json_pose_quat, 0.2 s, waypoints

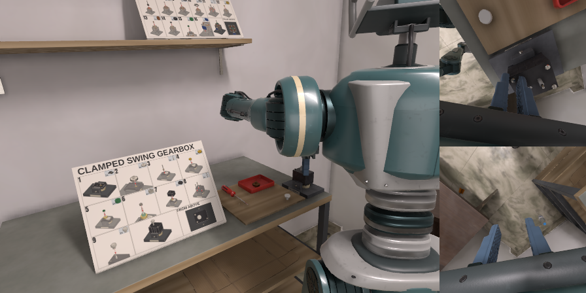R 390 -228 180, -1 0 -100, -2 100 0, 40. L 439 75 97, 1 -1 -100, 100 -7 1, 13. Base. Camera -549 346 530, 95 6 -30, 5 -100 -6
{"right": {"position": [0.390, -0.228, 0.180], "rotation": [0.003, 0.008, -1.000, -0.001], "gripper": 0.040}, "left": {"position": [0.439, 0.075, 0.097], "rotation": [0.005, 0.732, 0.681, 0.001], "gripper": 0.013}, "base": [0.000, 0.000, 0.000]}

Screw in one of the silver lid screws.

{"right": {"position": [0.390, -0.228, 0.179]}, "left": {"rotation": [0.003, 0.733, 0.680, 0.002]}}
